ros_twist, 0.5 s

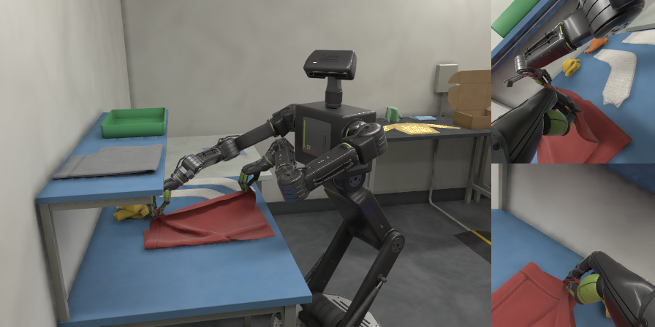R 683 -196 903, 28 13 -95, 93 -29 24, 0, tips 17 43 122, 23 55 127, 9 54 127, -12 47 121, -27 49 109. L 307 -166 931, 16 -9 -98, -85 49 -19, 0, tips 14 -59 116, 25 -61 126, 4 -55 123, -12 -52 122, -27 -54 109. Base. Camera 1129 1224 1574, -48 -82 -31, -86 51 -1

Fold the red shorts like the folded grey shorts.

right_twist: {linear: {x: -0.004, y: -0.036, z: -0.052}, angular: {x: 0.22, y: 0.10, z: 0.10}}
right_gripper: {position: 0.000}
right_thumb: {thumb_x: 0.000, thumb_y: 0.000, thumb_z: 0.000}
right_index: {index_x: 0.000, index_y: 0.000, index_z: 0.000}
right_middle: {middle_x: 0.000, middle_y: 0.000, middle_z: 0.000}
right_ring: {ring_x: 0.000, ring_y: 0.000, ring_z: 0.000}
right_little: {little_x: 0.000, little_y: 0.000, little_z: 0.000}
left_twist: {linear: {x: -0.019, y: -0.051, z: -0.089}, angular: {x: 0.01, y: 0.02, z: 0.00}}
left_gripper: {position: 0.000}
left_thumb: {thumb_x: 0.000, thumb_y: 0.000, thumb_z: 0.000}
left_index: {index_x: 0.000, index_y: 0.000, index_z: 0.000}
left_middle: {middle_x: 0.000, middle_y: 0.000, middle_z: 0.000}
left_ring: {ring_x: 0.000, ring_y: 0.000, ring_z: 0.000}
left_little: {little_x: 0.000, little_y: 0.000, little_z: 0.000}
cmd_vel: {linear: {x: 0.000, y: 0.000}, angular: {z: 0.000}}
